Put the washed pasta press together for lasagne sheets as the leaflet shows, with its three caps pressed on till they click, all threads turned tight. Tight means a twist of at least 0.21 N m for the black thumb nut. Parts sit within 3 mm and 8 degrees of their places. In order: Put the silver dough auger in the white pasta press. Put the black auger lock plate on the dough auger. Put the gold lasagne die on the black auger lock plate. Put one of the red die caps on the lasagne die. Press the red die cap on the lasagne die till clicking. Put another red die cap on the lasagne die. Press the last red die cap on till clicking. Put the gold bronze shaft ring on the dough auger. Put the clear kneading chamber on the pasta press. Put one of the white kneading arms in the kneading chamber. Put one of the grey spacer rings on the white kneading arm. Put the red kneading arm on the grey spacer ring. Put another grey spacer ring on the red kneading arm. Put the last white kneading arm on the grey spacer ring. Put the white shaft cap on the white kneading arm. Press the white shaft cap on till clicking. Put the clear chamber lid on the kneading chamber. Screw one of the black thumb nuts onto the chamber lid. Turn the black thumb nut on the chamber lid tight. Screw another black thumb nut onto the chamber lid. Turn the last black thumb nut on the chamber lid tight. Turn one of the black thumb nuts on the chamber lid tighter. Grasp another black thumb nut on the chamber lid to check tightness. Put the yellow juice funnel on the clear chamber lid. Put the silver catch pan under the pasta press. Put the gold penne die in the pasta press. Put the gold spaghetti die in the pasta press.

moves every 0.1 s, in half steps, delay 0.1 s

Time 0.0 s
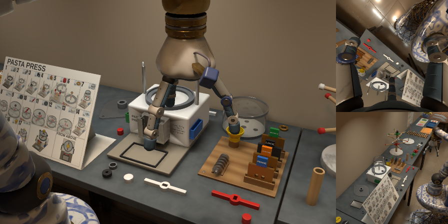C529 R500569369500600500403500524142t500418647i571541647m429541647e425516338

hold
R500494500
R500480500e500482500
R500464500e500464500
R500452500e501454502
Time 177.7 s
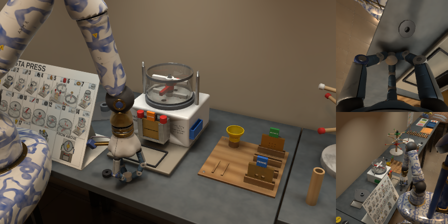C529 R463655441500600500547500588020t500482645i514509645m484509645e436515437

hold
hold
R500488500
R501472502
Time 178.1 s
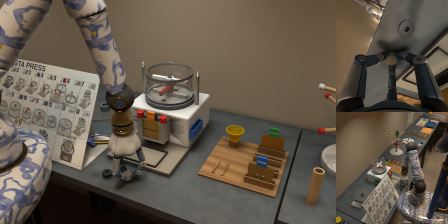C529 R463654441500600500547500588020t500482645i514509645m484509645e435514437

R503446510
R507424520
R514410532
R520404543m530481476
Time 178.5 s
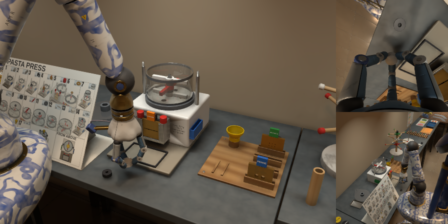C529 R464642444500600500547500588020t500482645i514509645m484509645e427508437

R523402553501500502500
R527404558
R530410562
R532412568
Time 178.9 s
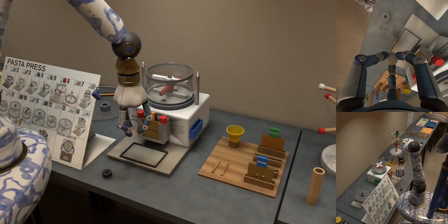C529 R470619456500600501547499588020t500482645i514509645m484509645e413501436

R535418572
R538422576501500502500
R541428582
R543436586503500500500i470480475m530481477
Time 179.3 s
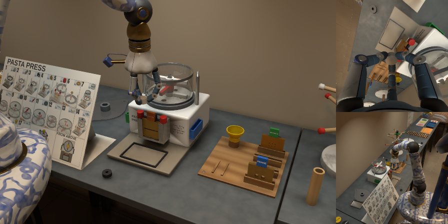C529 R477602472500600501547499588020t500482645i514509645m484509645e413502440

R544444590503498500500
R548452595
R550466601
R550482601503500500500
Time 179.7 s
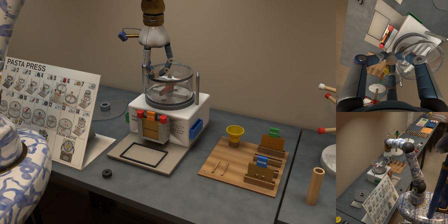C529 R485593489499600502546499589020t500482645i514509645m484509645e418506446

R546498593
R539512581
R525520556
R514522532
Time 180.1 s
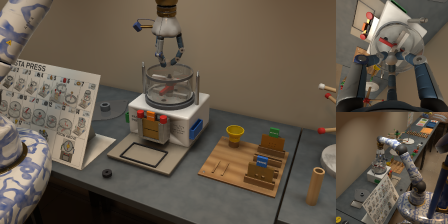C529 R495593508499600502546499589020t500482645i514509645m484509645e430520459

R507514512
hold
hold
hold
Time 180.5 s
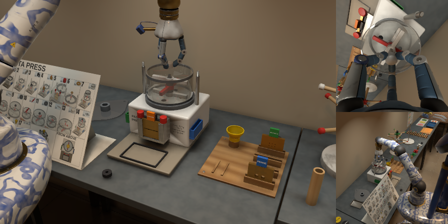C529 R495595510499600503546498589020t500482645i514509645m484509645e431522460

R500512500
R502524499
R502530499499500498500
R500530500
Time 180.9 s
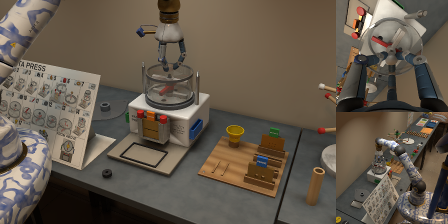C529 R496599510499600503546498589020t500482645i514509645m484509645e431523461

R498526501
R500520500i471479475m530480477
R499510498
hold
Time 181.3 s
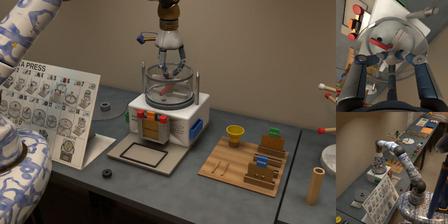C529 R496603510500600502546498589020t500481645i514508645m484509645e431523461

R497500500
hold
Rt500520489i477484483m523484484
Rt500507497i491494496m509494496
Rt500499500i501500500m500500501
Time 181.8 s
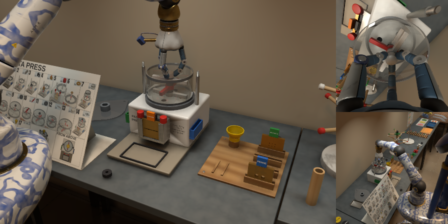C529 R496604510500600502546498589020t500481645i514508645m484509645e431523461

Rt500499500i501500500m500501500
Rt500499499i501500499m500501499
Rt500498500i501500500m499500499
R500498500t500497500i503501500m498500499
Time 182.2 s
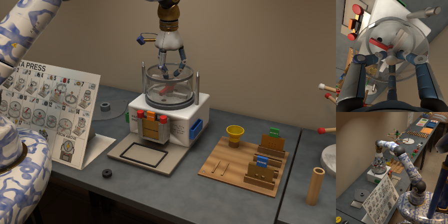C529 R496604510500600502546498589025t500479645i516510645m481511646e431523461

R500490500
R500484500t500500501i500500501m498501501
R500478500t500502501i498499501m498502501
R499478498498502501500t500503501
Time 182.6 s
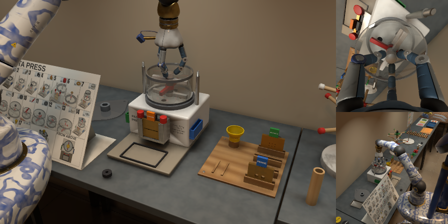C529 R495601510500600502546498589029t500477646i518510646m479512646e431523461

R499484498t500504500i496498500
R500490500497500500500t500505500i496498500
Rt500505500i496498500
R500498500t500504500i496497500
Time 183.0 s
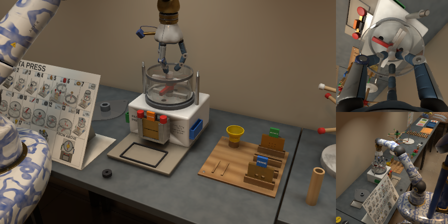C529 R495598509500600501547499588024t500482646i514508647m478513646e431523461

Rt500505500i496497500
Rt500505500i496497500
Rt500505500i495498500
Rt500505500i495498500
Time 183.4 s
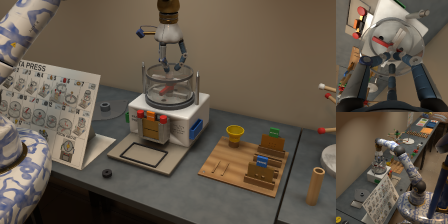C529 R495598509500600501547499588016t500488646i510505647m478513646e431523461

Rt500505500i495497500
Rt500505500
Rt500503498i496497497m503498499
Rt500505497i492495495m507496498
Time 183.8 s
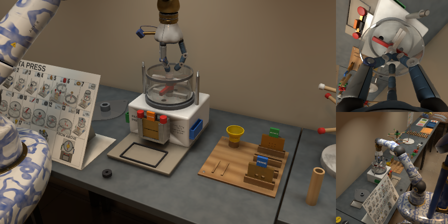C529 R495598509500600501547499589011t500493647i506504648m478513646e431523461

Rt500503499i498498499m503498500
R500504500497500500500t500503500m502499501
R502510499t500503500m501499501
R502518499m503498501
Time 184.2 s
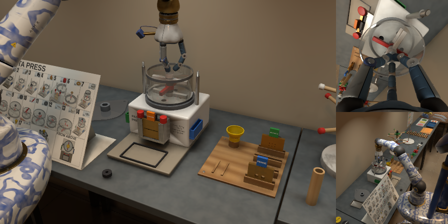C529 R495599509500600500547500589007t500493647i505505647m483510646e431523462

R502524499m503498500
R501532502m504498500
R501536502m504497500
R501538502m504497500
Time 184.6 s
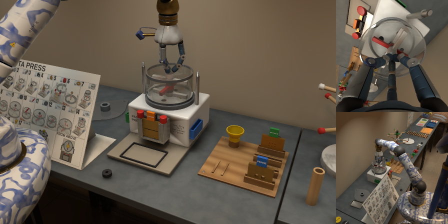C529 R495599509501600500547499589003t500494647i505506646m487508647e431523462

R503534500m504497500
R504524502m505497500
R504512502
R501502502m506497499
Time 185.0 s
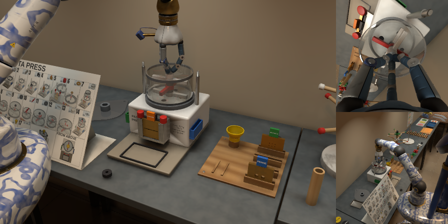C529 R496599509500600500547500589002t500493647i505505647m489506648e431523462

R498494501m507497499
R497492500t500502499i499498499m506498498
Rt500513493i485490490m516492490
Rt500524485i473483477m527485478
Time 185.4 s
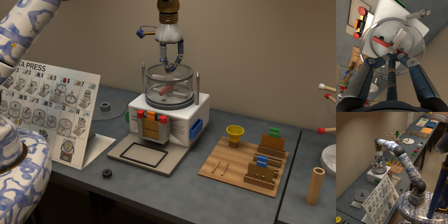C529 R495598509500600500547500589000t500494647i505505647m493504647e431523462

Rt500530478i465478466m534480467
R500498500t500528479i467479467m533481469
R497488502t500515488i479485480m521488481
R492474506t500488499i506501496m496503496
R475460519t500469501i525513500m477514500
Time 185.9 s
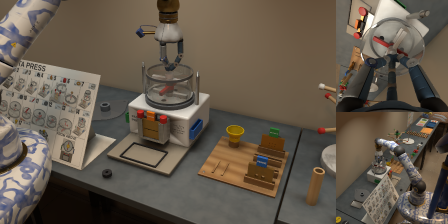C529 R495597509500600500547500589000t500496646i504505646m494504646e430523462

R454454533500498500500t500473501i527515502m475516502
R431464548500496500500t500480501m480512503
R414482559501496502500
R409504565501496502500t500497500
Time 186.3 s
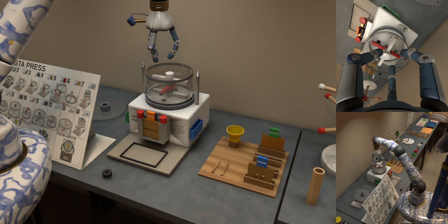C529 R484589517500600500545500589053t500465647i530518647m470518646e422518463

R410522564500496500500i501500500
R414538561500496500500e456496529
R414550559500496500500
R420560554500496500500m500499500
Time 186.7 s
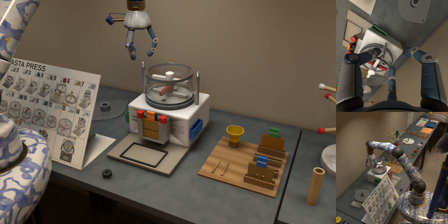C529 R465594531500600500542500591057t500464647i532519647m469519647e414517469

R424568548500494500500
R427574546
R430580544501496502500
R435584540503496500500
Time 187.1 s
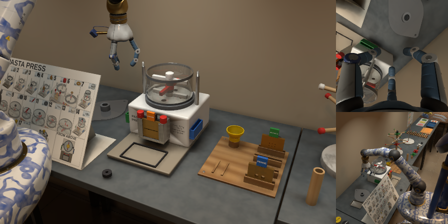C529 R451607540500600500540500592057t500464647i532519647m468518647e410520474

R438588538502496499500
R440592533
R446592531501498502500
R455586527
